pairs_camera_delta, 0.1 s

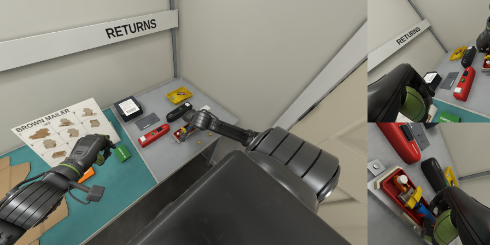R 51 14 716, 32 37 87, -65 -58 48, 6, tips 17 31 107, 18 59 109, 7 45 62, -10 43 56, -22 42 51. L -252 87 457, 6 17 98, -8 98 -16, 0, tips 21 -44 80, 17 -47 124, 6 -44 74, -10 -40 66, -22 -38 60. Base. Head -39 52. Camera 593, 0 -62 -78

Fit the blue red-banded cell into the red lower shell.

R: position x=+0 y=+0 z=+0 rotation rx=-0.6 ry=-0.4 rz=+0.3 grip=-6 thumb thumb_x=-1 thumb_y=+1 thumb_z=-1 index index_x=+0 index_y=-3 index_z=-1 middle middle_x=+0 middle_y=-1 middle_z=+1 ring ring_x=+0 ring_y=+0 ring_z=+0 little little_x=+0 little_y=+0 little_z=+0 | L: position x=+0 y=+0 z=+0 thumb thumb_x=+0 thumb_y=+0 thumb_z=+0 index index_x=+0 index_y=-1 index_z=+0 middle middle_x=+0 middle_y=+0 middle_z=+0 ring ring_x=+0 ring_y=+0 ring_z=+0 little little_x=+0 little_y=-1 little_z=+1 | base forward=+0 left=+0 turn_left=+0.0
